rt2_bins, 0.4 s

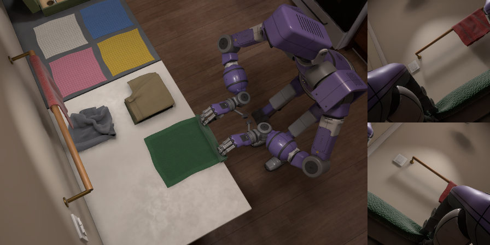R 518 -74 815, 85 4 -53, 53 0 85, 6, tips 15 32 125, 22 53 126, 4 53 127, -13 49 122. L 518 81 814, 85 -3 -53, -53 0 -85, 4, tips 15 -34 126, 21 -52 126, 3 -54 127, -13 -51 122. Base. Camera 960 571 2415, -20 -39 -90, -89 46 0

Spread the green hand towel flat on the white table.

0 129 128 130 128 128 128 255 130 143 123 127 122 125 128 125 126 128 128 128 128 128 130 128 128 128 255 129 115 123 127 134 125 129 132 126 128 129 128 128 128 128
